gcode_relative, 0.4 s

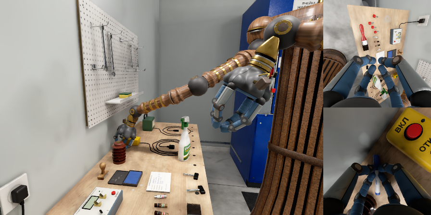R 750 -773 27, 27 -33 -90, -53 74 -42, 15, tips 0 -18 179, 17 0 179, 1 17 179, -18 -2 179. L 734 -28 371, 30 -35 -89, 95 -1 32, 16, tips 0 18 179, 18 0 179, 0 -18 179, -18 0 179. Camera 1174 264 519, -58 -79 -20, -80 59 1

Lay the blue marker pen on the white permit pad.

T1 G91 G1 X-13.1 Y21.7 Z-0.6 A3.8 B4.3 C3.4 S17.0
T1 M100 (ring) 0.3 1.6 -0.6
T2 G91 G1 X0.0 Y0.2 Z0.0 A0.0 B0.0 C0.0 S16.1
